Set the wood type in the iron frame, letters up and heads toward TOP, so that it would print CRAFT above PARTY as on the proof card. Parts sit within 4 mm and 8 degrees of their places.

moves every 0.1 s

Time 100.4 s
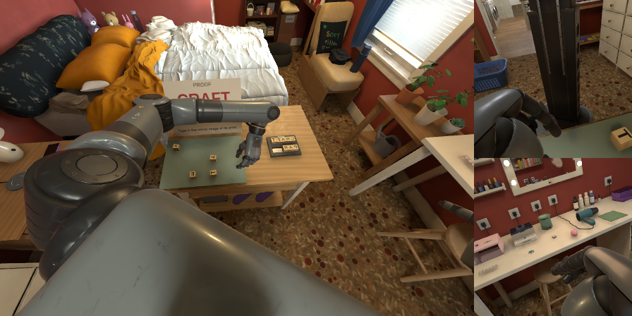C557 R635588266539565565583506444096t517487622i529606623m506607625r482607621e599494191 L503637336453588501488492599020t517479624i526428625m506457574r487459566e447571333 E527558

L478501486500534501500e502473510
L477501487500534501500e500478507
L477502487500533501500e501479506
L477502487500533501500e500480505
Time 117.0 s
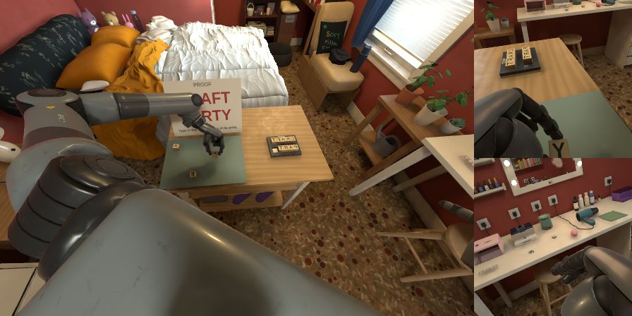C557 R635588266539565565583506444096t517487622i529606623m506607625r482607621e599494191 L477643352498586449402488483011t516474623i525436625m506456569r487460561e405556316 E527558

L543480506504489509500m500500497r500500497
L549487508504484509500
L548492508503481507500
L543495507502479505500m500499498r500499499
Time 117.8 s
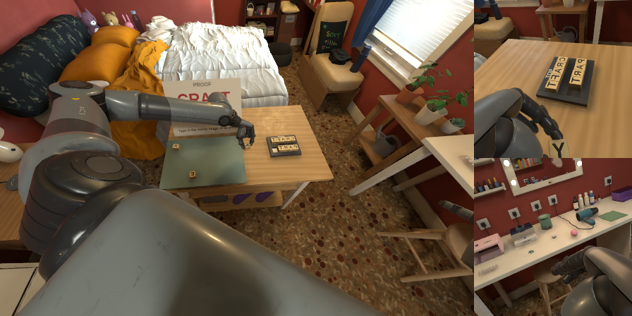C557 R635588266539565565583506444096t517487622i529606623m506607625r482607621e599494191 L514636358514589457432477431012t516474623i525436625m506455564r487458557e414557324 E527558

L527502503502477497500
L526503502502476495500
L525504502503475495500
L526505502504473494500
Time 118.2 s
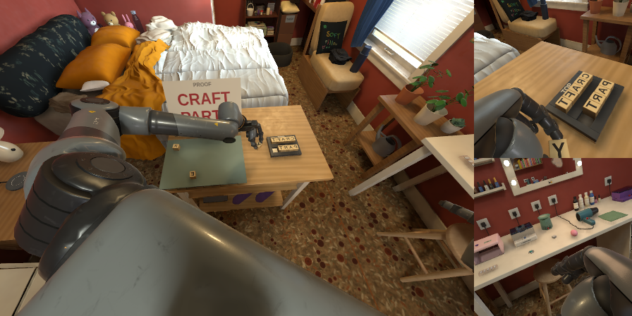C557 R635588266539565565583506444096t517487622i529606623m506607625r482607621e599494191 L526637360533589468459483410012t516474623i525436625m506454564r487458557e417566323 E527558

L527505502505471494500
L527507501507469494500
L526508501509469494500e528552481
L524509500509470494500e533546482
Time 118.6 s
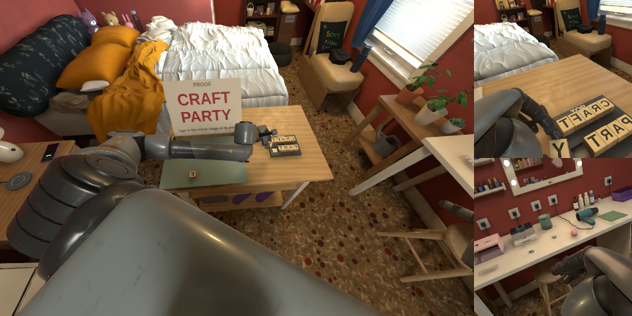C557 R635588266539565565583506444096t517487622i529606623m506607625r482607621e599494191 L538640361549587496500495400012t516474623i525436625m506454564r487458557e425587317 E527558

L522510500509473495500e536538483
L517511500507479497500
L511512499505485499500t504488498r500499500
L505510499504491500500
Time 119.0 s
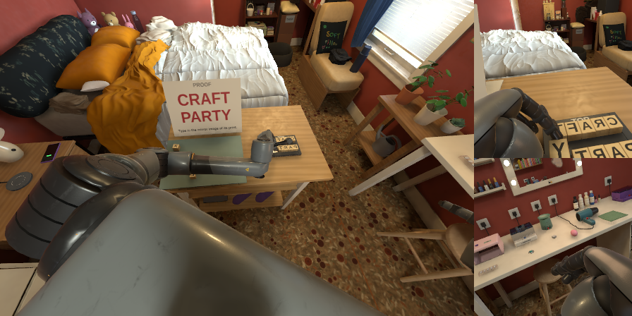C557 R635589266539565565583507444096t517487622i529606623m506607625r482607621e599494191 L544643362551584516525503403012t516474623i525436625m506454564r486458557e438599311 E527558

L502505500502496500500
hold
L499500500
hold
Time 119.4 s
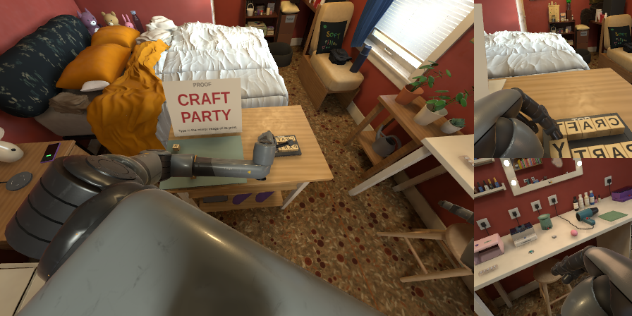C557 R635589266539565565583506444096t517487622i529606623m506607625r482607621e599494191 L545645362551584519529505404013t517475624i525436625m506454564r486457557e440601310 E527558

L500501500500500499500
L500503501500501498500
L500505501500502498500
L500506501499502498500
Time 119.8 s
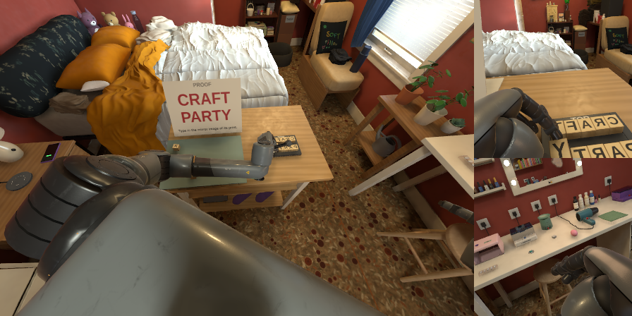C557 R635589266539565565583506444096t517487622i529606623m506607625r482607621e599494191 L545646362553583518527504404013t517475624i525436625m506454564r486457557e439601309 E527558

L501506501
L503505501
L504504500
L502504500
